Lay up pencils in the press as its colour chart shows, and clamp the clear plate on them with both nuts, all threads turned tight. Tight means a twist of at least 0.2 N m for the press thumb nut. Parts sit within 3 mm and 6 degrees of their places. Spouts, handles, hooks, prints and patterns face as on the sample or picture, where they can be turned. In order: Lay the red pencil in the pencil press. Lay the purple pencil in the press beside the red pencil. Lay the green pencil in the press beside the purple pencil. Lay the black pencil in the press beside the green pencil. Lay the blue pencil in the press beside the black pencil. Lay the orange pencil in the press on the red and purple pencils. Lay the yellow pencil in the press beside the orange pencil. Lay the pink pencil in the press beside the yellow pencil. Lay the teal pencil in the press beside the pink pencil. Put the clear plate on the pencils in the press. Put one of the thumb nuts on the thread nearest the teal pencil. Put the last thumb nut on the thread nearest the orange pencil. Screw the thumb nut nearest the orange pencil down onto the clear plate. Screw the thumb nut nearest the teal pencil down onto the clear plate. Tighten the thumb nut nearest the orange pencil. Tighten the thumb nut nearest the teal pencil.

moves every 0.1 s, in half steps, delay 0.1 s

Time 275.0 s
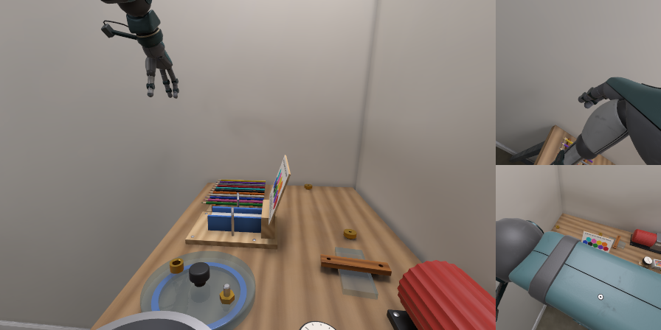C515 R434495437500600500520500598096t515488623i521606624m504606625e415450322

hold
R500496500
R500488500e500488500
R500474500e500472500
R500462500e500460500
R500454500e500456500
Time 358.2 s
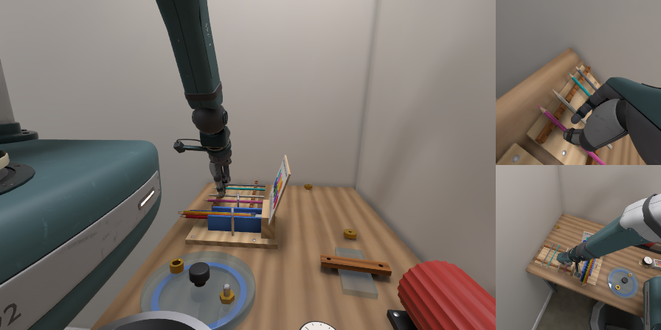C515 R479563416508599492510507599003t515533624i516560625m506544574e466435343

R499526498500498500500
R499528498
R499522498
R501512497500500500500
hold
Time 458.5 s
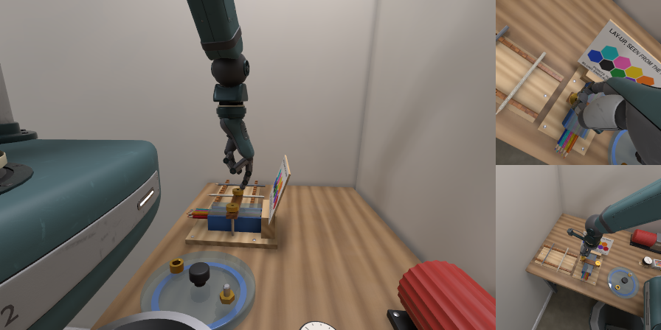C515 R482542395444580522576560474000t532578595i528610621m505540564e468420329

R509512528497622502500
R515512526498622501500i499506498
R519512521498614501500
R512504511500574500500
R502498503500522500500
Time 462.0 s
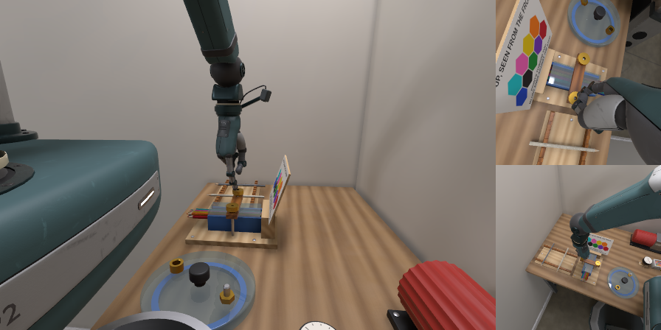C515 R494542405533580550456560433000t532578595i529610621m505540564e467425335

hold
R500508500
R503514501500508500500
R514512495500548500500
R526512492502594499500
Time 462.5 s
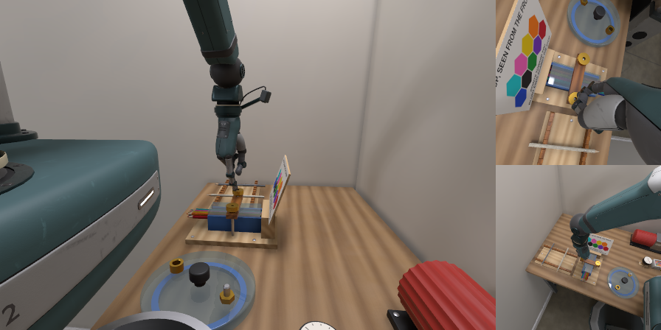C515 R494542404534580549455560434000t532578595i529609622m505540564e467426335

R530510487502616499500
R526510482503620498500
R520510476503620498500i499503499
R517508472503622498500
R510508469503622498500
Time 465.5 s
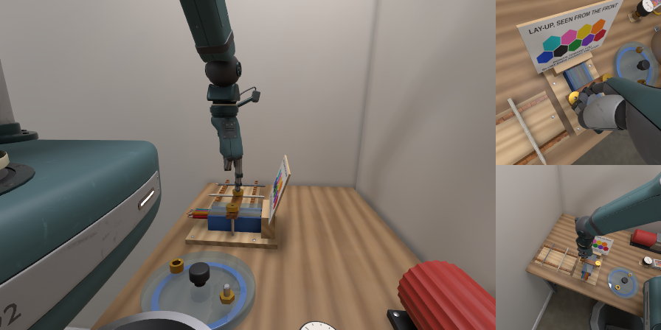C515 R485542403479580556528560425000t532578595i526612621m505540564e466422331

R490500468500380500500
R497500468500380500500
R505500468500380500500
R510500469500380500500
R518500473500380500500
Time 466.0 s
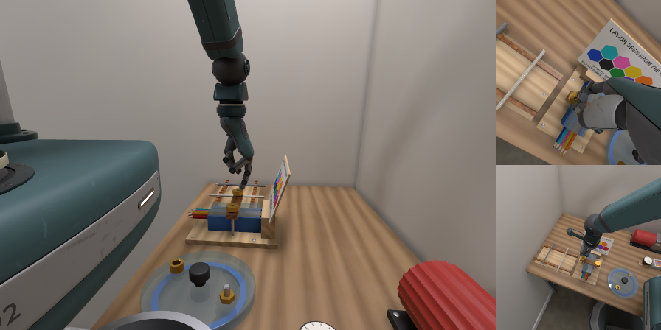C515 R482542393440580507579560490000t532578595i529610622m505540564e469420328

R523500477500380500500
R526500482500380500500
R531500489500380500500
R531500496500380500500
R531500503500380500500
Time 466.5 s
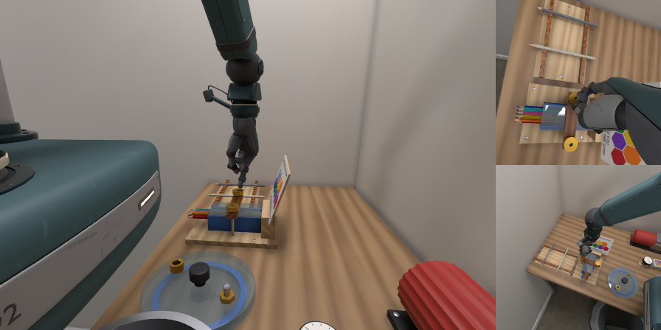C515 R489542385466580450545560566000t532578595i529610622m505540564e472422330

R531500510500380500500
R528500517500380500500
R522500521500380500500
R517500525500382500500
R513500530500382500500
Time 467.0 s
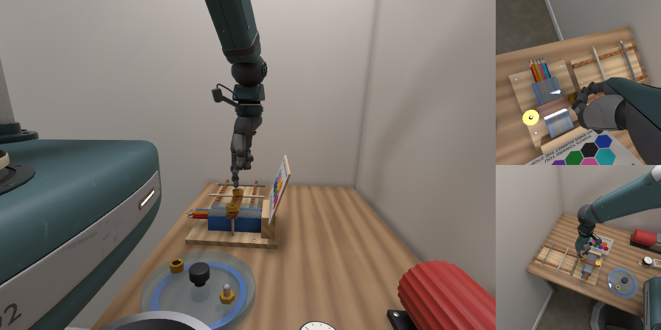C515 R499542388529580447462560570000t532578595i529610622m505540564e473426334

R506500530500380500500
R497500531500380500500
R491500530500380500500
R485500527500380500500
R480500524500380500500
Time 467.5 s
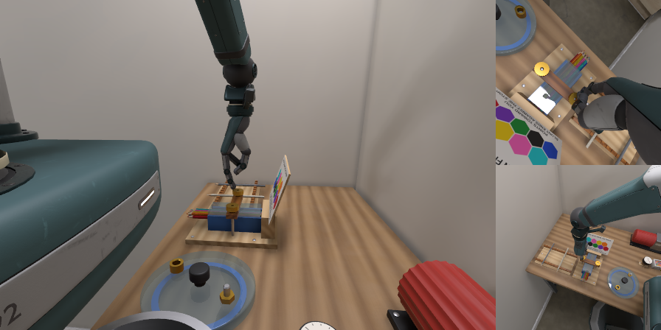C515 R501542398560580501420560498000t532578595i529610622m505540564e470428336

R474498518500382500500
R473498514500390500500
R481500508500428500500
R494500502500472500500
hold
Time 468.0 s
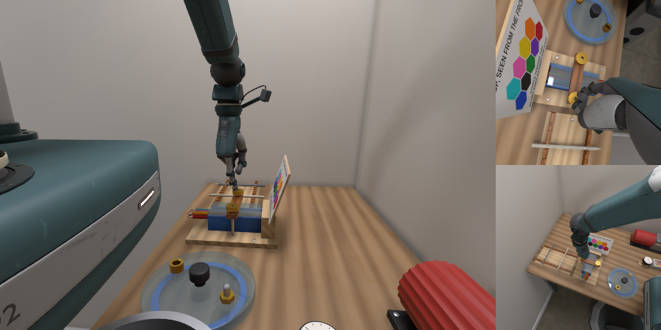C515 R494542405534580550455560434000t532578595i529610622m505540564e467425335

hold
R500508500
R502516499500508500500
R514512495500548500500
R526512492502592499500
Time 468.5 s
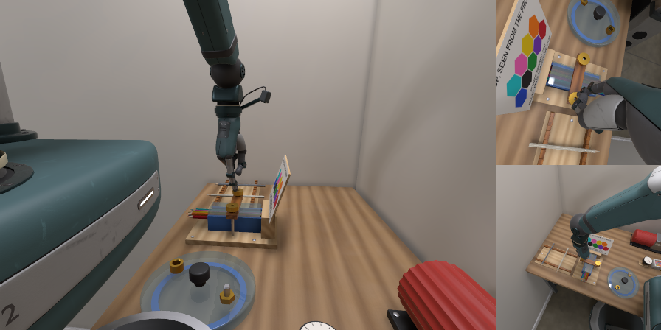C515 R494543404534580549455560434000t532578595i529608622m505540564e467426335

R528510488502616499500
R526512482503622498500i499503499
R522510475503622498500
R517510472503622498500i498504498
R510512472503622498500
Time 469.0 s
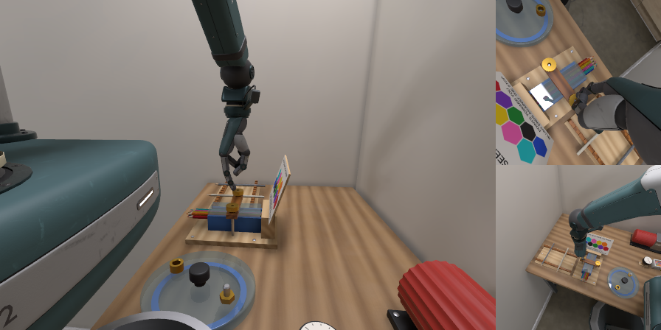C515 R500543398560580499420560498000t532578595i530608622m505540564e471428337

R503512469503622498500i497504498
R496512469503622498500
R491512470502622499500i497503499
R484512472500622500500i497503499
R477512477500622500500i496503499
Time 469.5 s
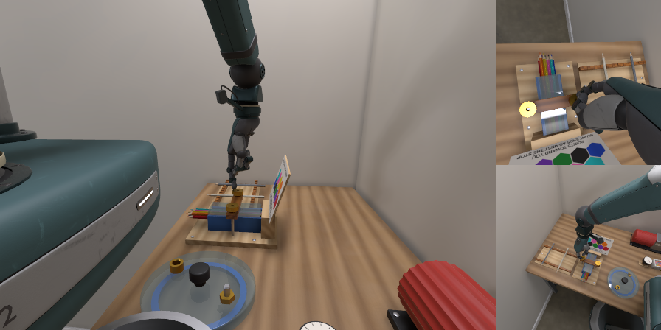C515 R498543388528580447463560571000t532578595i530609621m505540564e473427334

R473512482498622501500i496503499
R470510489498622501500
R468510495497622502500i498503500
R468510503497622502500
R470510509495622503500
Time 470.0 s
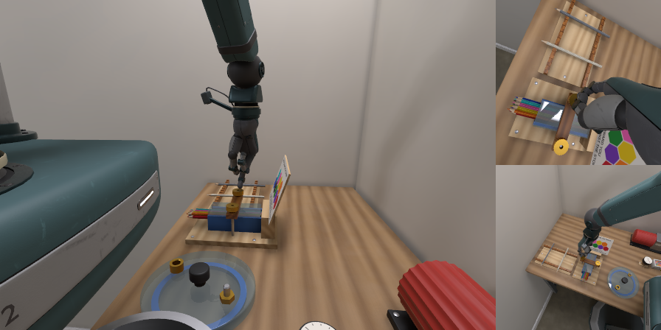C515 R489543386467581452546558567000t532578595i528608621m505540564e472423330

R473510514495622503500i499506498
R477510520495622503500
R481510525495622503500i499506498
R488510528495622503500
R496512529495622503500i500506498
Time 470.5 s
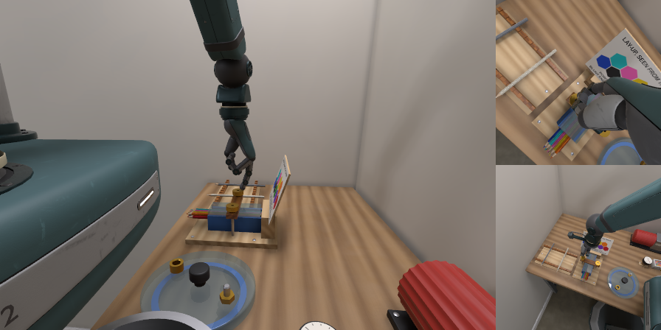C515 R482543393441580509580560491000t532578595i528609622m505540564e469420329

R503512529495622503500i500506497
R509514528497622502500i500505497
R515514526498622501500
R517512522498614501500
R512504514500574500500
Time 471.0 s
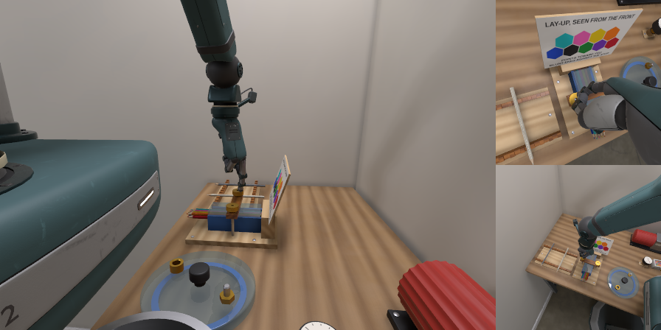C515 R485543402479580557527560425000t532578595i529609621m505540564e467422332

R502496503500522500500i498505498
R490496492502458499500
R482496484503410501500i500499501
R480498475502386499500i501496502
R485498471500382500500
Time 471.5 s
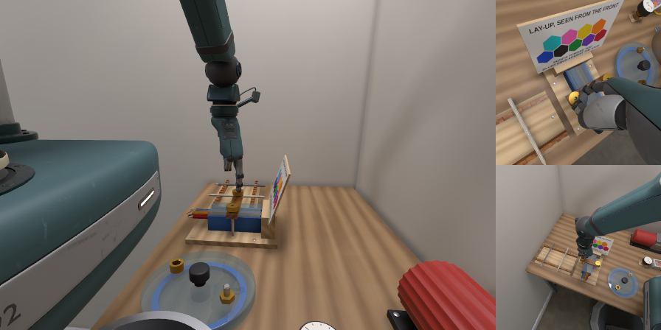C515 R485542402479580556528560425000t532578595i528614619m505540564e466422331

R490500468500380500500
R497500468500380500500
R505500468500380500500
R511500470500380500500
R518500473500380500500
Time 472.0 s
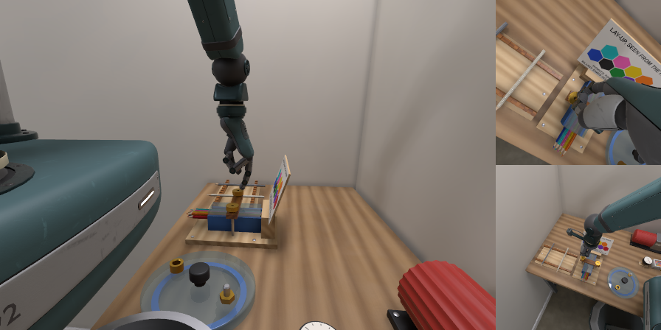C515 R482542392440580507579560491000t532578595i529610621m505540564e469420329

R523500477500380500500
R526500482500380500500
R531500489500380500500
R531500496500380500500
R531500503500380500500
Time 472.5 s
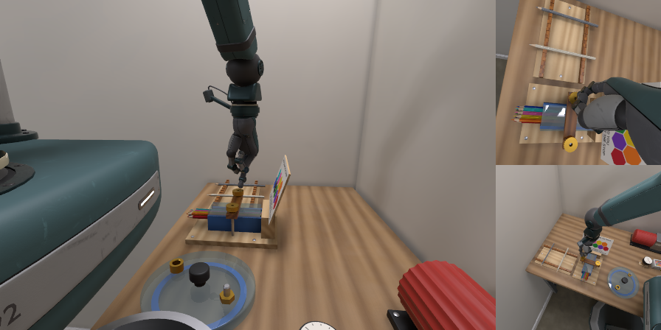C515 R489542385466580450545560566000t532578595i529610621m505540564e472422330

R530500509500380500500
R527500515500380500500
R522500521500382500500
R518502526500382500500
R513500530500380500500
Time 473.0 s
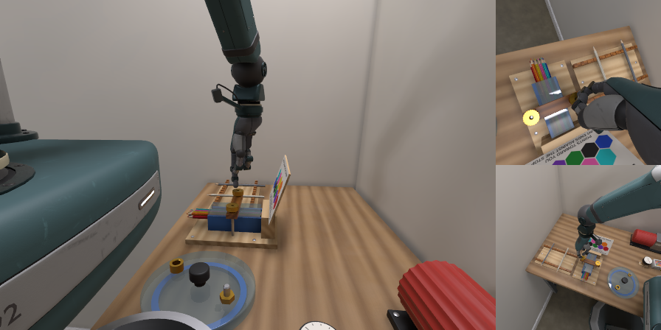C515 R499542388529580447462560570000t532578595i529610621m505540564e473426334

R506500530500380500500
R497500531500380500500
R491500530500380500500
R485500527500380500500
R480500524500382500500
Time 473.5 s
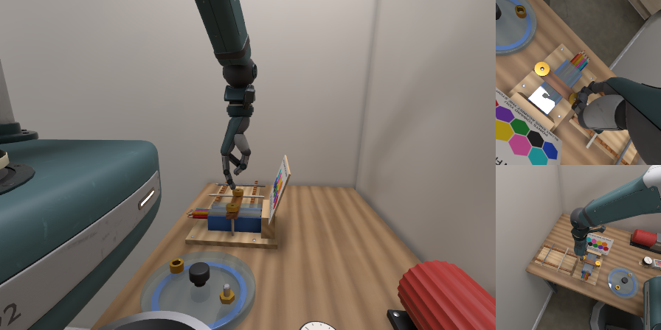C515 R501542398560580501420560498000t532578595i529610621m505540564e470428336

R474498518500382500500
R473498514500388500500
R481500508500428500500
R494500502500472500500
R500500500
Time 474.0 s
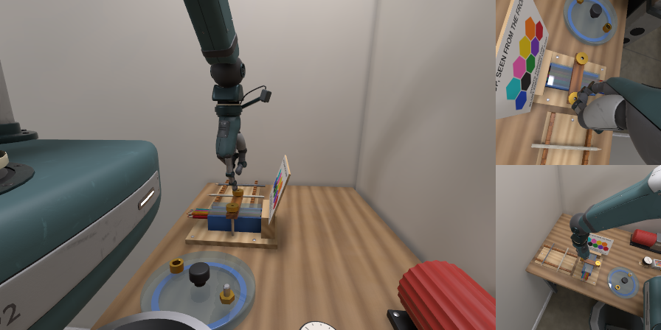C515 R494542405534580550455560434000t532578595i529610621m505540564e467425335

hold
R500502500
R500508500
R502514499500508500500
R513512494500550500500
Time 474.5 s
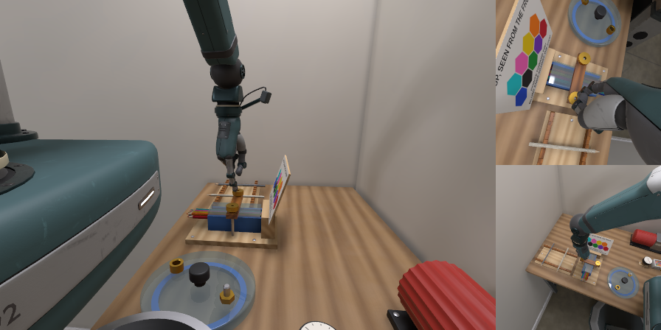C515 R494543405533580550456560433000t532578595i529610621m505540564e467426335

R525512490502594499500
R530510487502616499500
R526510482503620498500i499503499
R520510476503620498500i499504499
R517508472503622498500
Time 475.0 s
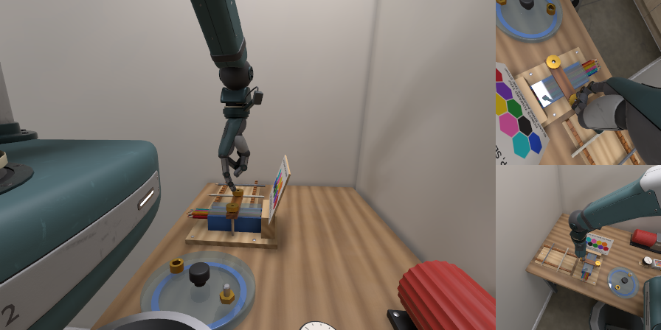C515 R500543399559580506420560490000t532578595i530608622m505540564e470428337

R510508469503622498500
R503508469503622498500i497503499
R496508469502622499500i497503499
R489510469502622499500
R482510474502622499500i496503499
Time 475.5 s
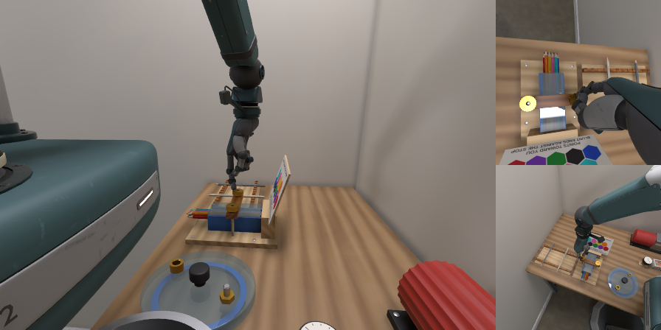C515 R499543389534580450455560566000t532578595i530609621m505540564e473428335

R477510477500622500500
R474510484498622501500
R472508490498622501500i496503499
R469508497498622501500
R468508503497622502500
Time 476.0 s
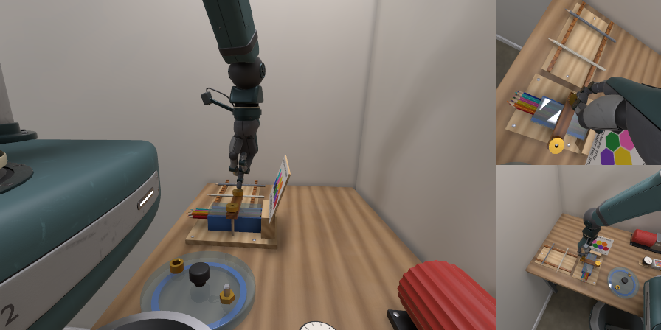C515 R490543385472581449539559571000t532578595i529609622m505540564e473424331

R471508510497622502500
R474508515497622502500i497504499
R479508519495622503500
R483508524495622503500
R489508527497622502500i498504498
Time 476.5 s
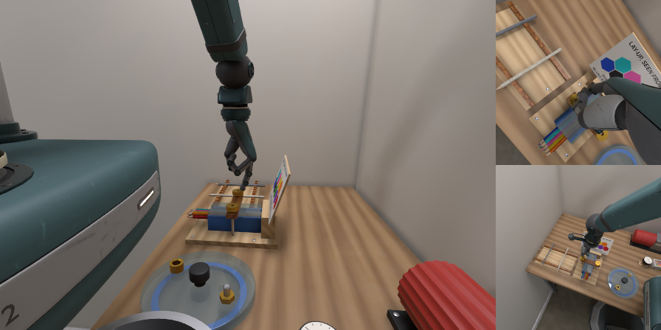C515 R482543392440580503580560499000t532578595i528610622m505540564e470421329

R495510528497622502500i498505498
R502510528497622502500i498504498
R509510528497622502500
R515510526497620502500
R517508522498612501500
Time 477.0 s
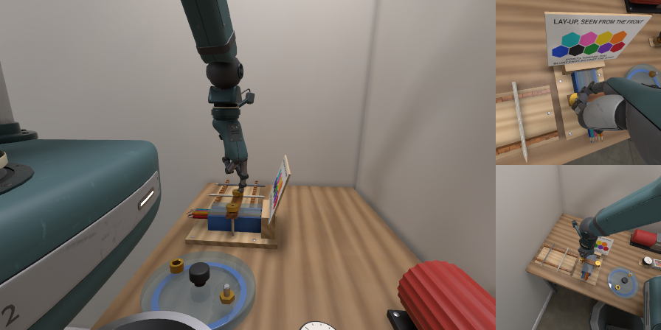C515 R485543402474580555535561429000t532578595i529610621m505540564e467422331

R511502512498574501500i498503499
R502494503500522500500
R490494492502458499500i498502499
R480496482502410499500i500499500
R480498475500386500500i502497501
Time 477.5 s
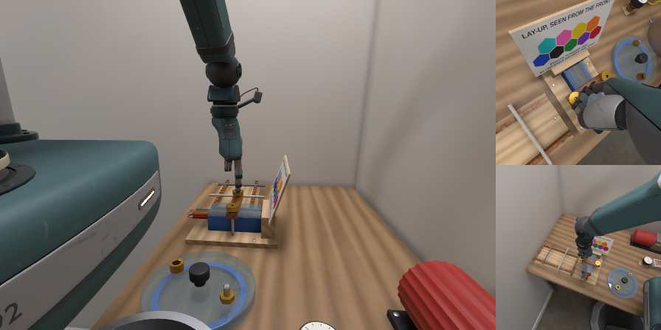C515 R486543403485580558520560423000t532578595i527613620m505540564e466423332

R484498472500380500500
R491500470500380500500
R497500468500380500500
R505500468500380500500
R510500469500380500500
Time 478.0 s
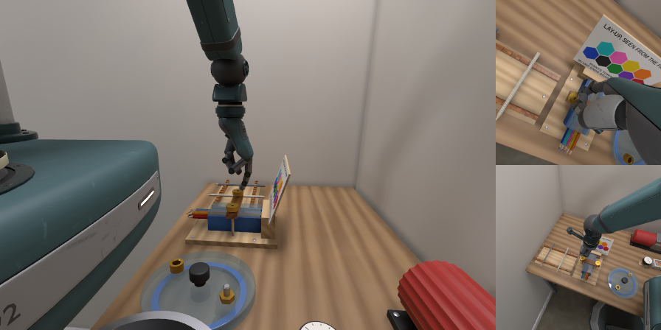C515 R481542394441580513578560482000t532578595i529610621m505540564e468420329

R518500473500380500500
R523500477500380500500
R526500482500380500500
R531500489500382500500
R531500496500382500500
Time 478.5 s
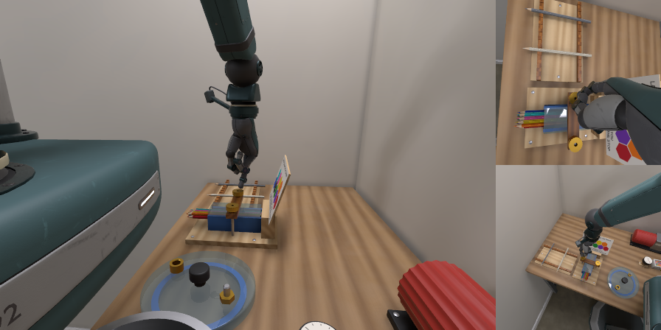C515 R488542385461580454552560561000t532578595i529610621m505540564e472422329

R531500503500380500500
R530500509500380500500
R527500515500380500500
R523500523500380500500
R518500526500380500500
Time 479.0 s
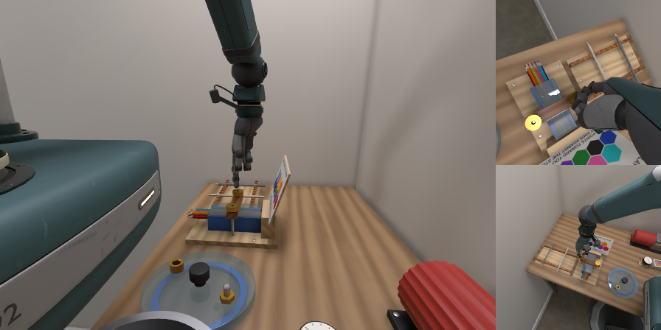C515 R498542387523580444470560574000t532578595i529610621m505540564e473426333

R513500530500380500500
R506500530500380500500
R497500531500380500500
R491500530500380500500
R485500527500380500500
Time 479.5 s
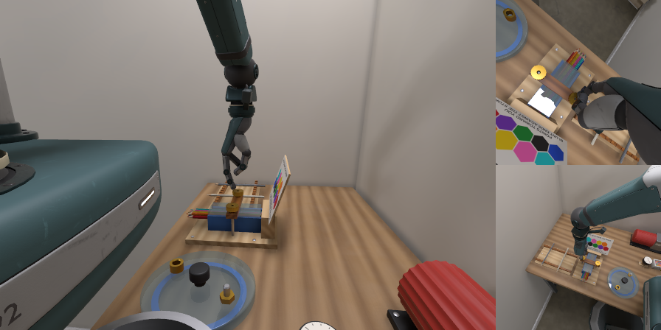C515 R501542397560580495420560507000t532578595i529610621m505540564e471428336

R478498525500382500500
R474498518500382500500
R473500514500388500500
R483500507500428500500
R494500502
